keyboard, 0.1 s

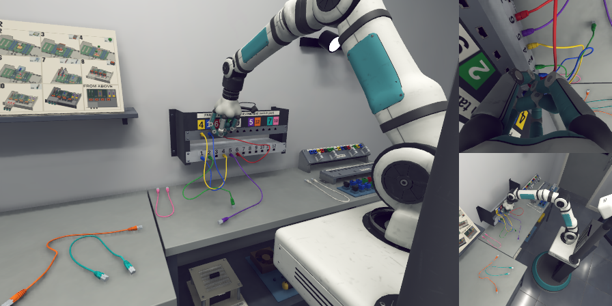R -21 186 928, -16 95 26, -74 6 -67, 7, tips 0 -1 140, -14 5 114, 5 13 139, -9 17 142, 21 7 89. Base. Camera 1308, 0 27 96, 100 -2 0

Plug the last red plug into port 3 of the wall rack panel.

> x7
